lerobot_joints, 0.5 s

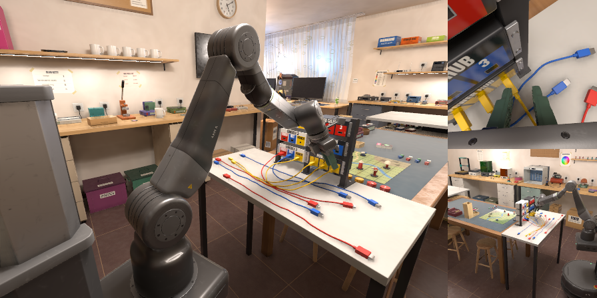R joints 13 39 77 -27 41 53, 652 -266 99, 32 -38 -87, -76 -65 0, 26. Torso joints 330. Base. Camera -196 -368 399, 78 55 -30, 58 -82 0
{"j1.pos": 13.1, "j2.pos": 39.5, "j3.pos": 77.5, "j4.pos": -26.9, "j5.pos": 41.3, "j6.pos": 53.3, "grip.pos": 23, "t1.pos": 330.4, "forward.pos": 0.0, "left.pos": 0.0, "turn_left.pos": 0.0}

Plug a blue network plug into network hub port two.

{"j1.pos": 11.2, "j2.pos": 43.0, "j3.pos": 71.5, "j4.pos": -33.4, "j5.pos": 60.4, "j6.pos": 88.0, "grip.pos": 23, "t1.pos": 330.4, "forward.pos": 0.2, "left.pos": 0.0, "turn_left.pos": 0.0}
